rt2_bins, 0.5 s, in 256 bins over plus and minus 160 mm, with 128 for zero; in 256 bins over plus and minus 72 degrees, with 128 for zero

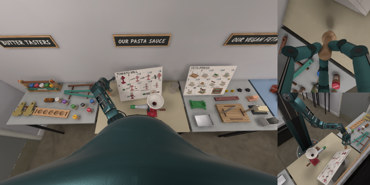R 574 259 152, 25 3 -97, -97 -3 -26, 17, tips 0 -13 151, 16 9 152, -16 9 152. Base. Camera 97 -1 901, 51 -1 -86, -2 -100 0

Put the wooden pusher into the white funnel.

0 98 62 182 130 139 108 213 128 128 128 128 128 128 128 128 128 128 128 128
